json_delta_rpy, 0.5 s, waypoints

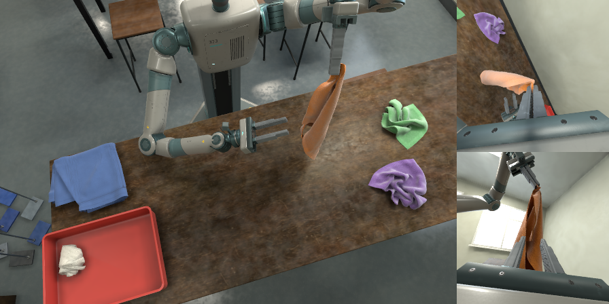R 567 89 307, 23 87 43, 96 -26 3, 40. L 572 192 580, 62 -17 -77, 71 -28 64, 4. Base. Camera 1011 -207 1238, -40 8 -91, 27 96 -4

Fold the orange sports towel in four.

{"right": {"position": {"x": -0.2, "y": 0.1, "z": 10.1}, "rotation": {"roll": -0.1, "pitch": -0.1, "yaw": 0.0}}, "left": {"position": {"x": -0.7, "y": 0.1, "z": 0.7}, "rotation": {"roll": 0.0, "pitch": -0.1, "yaw": 0.1}, "grip": 0.00}, "base": {"forward": 0.3, "left": -0.4, "turn_left": 0.0}}
